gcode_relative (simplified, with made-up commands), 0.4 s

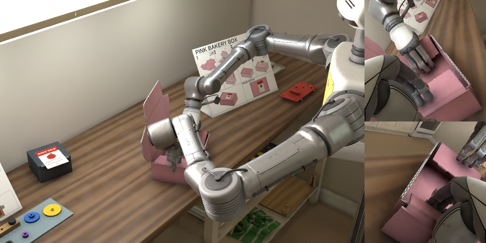R 575 -95 18, 0 3 -100, -3 100 3, 52, tips 13 17 134, 25 85 135, 7 86 135, -11 85 131. L 582 118 88, 0 -8 -100, -6 99 -8, 27, tips 15 -29 134, 25 -73 135, 6 -72 135, -12 -73 131. Base. Camera 223 1409 1063, 22 -83 -52, -96 -26 2

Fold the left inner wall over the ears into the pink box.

T1 G91 G1 X0.0 Y0.0 Z0.0 A0.0 B0.0 C0.0 S37.5
T2 G91 G1 X-0.5 Y-5.6 Z-9.7 A-10.8 B-0.9 C-1.8 S28.3
T2 M100 (middle) 0.4 -1.0 -0.2
